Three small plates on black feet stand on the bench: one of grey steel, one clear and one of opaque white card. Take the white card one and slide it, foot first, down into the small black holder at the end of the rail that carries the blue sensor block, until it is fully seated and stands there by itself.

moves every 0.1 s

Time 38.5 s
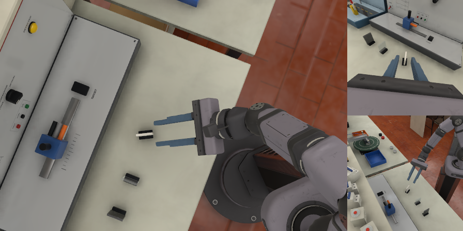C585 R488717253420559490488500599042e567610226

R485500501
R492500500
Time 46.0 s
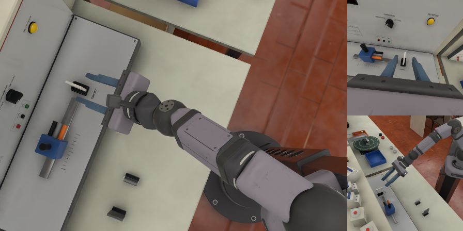C585 R446700280425559530536499593050e549616223

R516487493
R507494497499500499500
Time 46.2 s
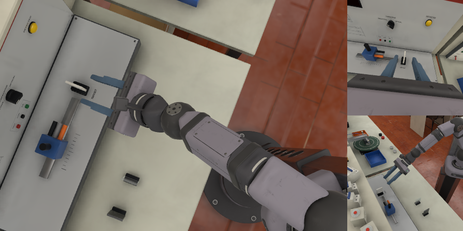C585 R449698279425559529536499593050e553613221

hold
R500501500
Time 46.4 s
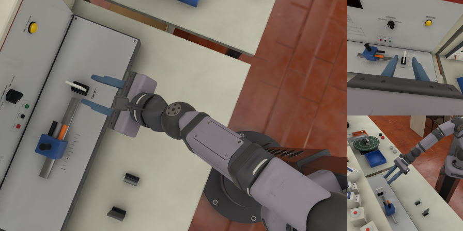C585 R449698279425560529536499593050e553613220

hold
hold
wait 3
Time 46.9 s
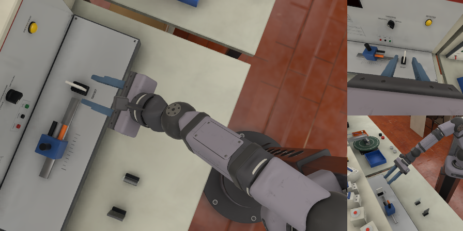C585 R449698279425560529536499593050e553613220

R500501500
hold
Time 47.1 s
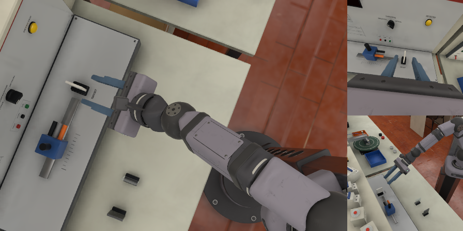C585 R449698279425560529536499593050e553613220

hold
hold
